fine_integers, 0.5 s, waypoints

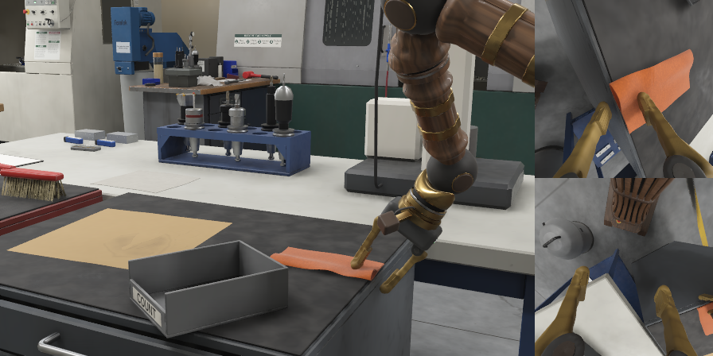R 364 14 1032, 0 0 -100, 0 100 0, 100. L 453 362 881, 38 36 -85, 62 58 53, 42. Camera -406 832 1250, 92 -31 -22, -32 -95 0
36355,1437,103187,14,-31404,36,10000,45314,36207,88091,11151,25993,7433,4229

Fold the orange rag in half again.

36432,1472,103142,11,-31405,31,10000,44133,35163,86412,9390,21826,13401,4175
